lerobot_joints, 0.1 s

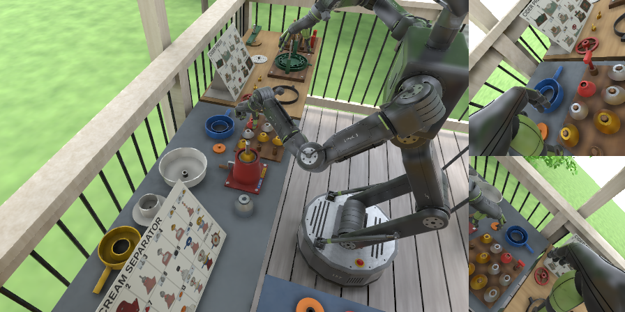R joints 105 55 -89 117 77 -73 50, 478 -178 391, -1 0 -100, 96 26 -1, 96, tips 15 -12 123, 21 106 124, 4 106 125, -13 107 122, -28 104 102. L joints 47 22 -45 83 42 -68 8, 584 85 163, 0 -1 -100, -85 53 -1, 65, tips 15 -7 125, 24 -87 125, 6 -87 125, -10 -40 66, -21 -39 59. Torso joints 450. Base. Camera 248 1006 964, 28 -64 -72, -92 -39 -1
{"right_j1.pos": 105.3, "right_j2.pos": 55.1, "right_j3.pos": -88.7, "right_j4.pos": 116.9, "right_j5.pos": 76.9, "right_j6.pos": -73.5, "right_j7.pos": 49.8, "right_grip.pos": 100, "right_thumb_x.pos": 15.0, "right_thumb_y.pos": -12.0, "right_thumb_z.pos": 123.1, "right_index_x.pos": 21.1, "right_index_y.pos": 105.6, "right_index_z.pos": 124.2, "right_middle_x.pos": 4.0, "right_middle_y.pos": 106.3, "right_middle_z.pos": 125.3, "right_ring_x.pos": -12.5, "right_ring_y.pos": 106.7, "right_ring_z.pos": 121.6, "right_little_x.pos": -28.1, "right_little_y.pos": 104.4, "right_little_z.pos": 102.2, "left_j1.pos": 47.0, "left_j2.pos": 22.0, "left_j3.pos": -44.9, "left_j4.pos": 83.4, "left_j5.pos": 42.0, "left_j6.pos": -68.0, "left_j7.pos": 7.6, "left_grip.pos": 68, "left_thumb_x.pos": 14.9, "left_thumb_y.pos": -6.8, "left_thumb_z.pos": 124.5, "left_index_x.pos": 24.2, "left_index_y.pos": -86.9, "left_index_z.pos": 125.5, "left_middle_x.pos": 6.2, "left_middle_y.pos": -87.0, "left_middle_z.pos": 125.5, "left_ring_x.pos": -9.7, "left_ring_y.pos": -39.9, "left_ring_z.pos": 65.6, "left_little_x.pos": -21.0, "left_little_y.pos": -39.1, "left_little_z.pos": 59.2, "t1.pos": 450.3, "forward.pos": 0.0, "left.pos": 0.0, "turn_left.pos": 0.0}

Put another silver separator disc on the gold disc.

{"right_j1.pos": 105.3, "right_j2.pos": 55.2, "right_j3.pos": -88.7, "right_j4.pos": 116.9, "right_j5.pos": 77.0, "right_j6.pos": -73.4, "right_j7.pos": 49.8, "right_grip.pos": 100, "right_thumb_x.pos": 14.9, "right_thumb_y.pos": -12.0, "right_thumb_z.pos": 123.1, "right_index_x.pos": 21.1, "right_index_y.pos": 105.6, "right_index_z.pos": 124.3, "right_middle_x.pos": 3.9, "right_middle_y.pos": 106.3, "right_middle_z.pos": 125.3, "right_ring_x.pos": -12.6, "right_ring_y.pos": 106.7, "right_ring_z.pos": 121.6, "right_little_x.pos": -28.2, "right_little_y.pos": 104.3, "right_little_z.pos": 102.2, "left_j1.pos": 46.5, "left_j2.pos": 15.5, "left_j3.pos": -47.7, "left_j4.pos": 73.0, "left_j5.pos": 39.2, "left_j6.pos": -60.4, "left_j7.pos": 4.2, "left_grip.pos": 68, "left_thumb_x.pos": 14.9, "left_thumb_y.pos": -7.0, "left_thumb_z.pos": 124.5, "left_index_x.pos": 24.2, "left_index_y.pos": -87.3, "left_index_z.pos": 125.5, "left_middle_x.pos": 6.1, "left_middle_y.pos": -87.3, "left_middle_z.pos": 125.5, "left_ring_x.pos": -9.8, "left_ring_y.pos": -40.0, "left_ring_z.pos": 65.4, "left_little_x.pos": -20.9, "left_little_y.pos": -39.1, "left_little_z.pos": 59.1, "t1.pos": 450.3, "forward.pos": 0.0, "left.pos": 0.0, "turn_left.pos": 0.0}
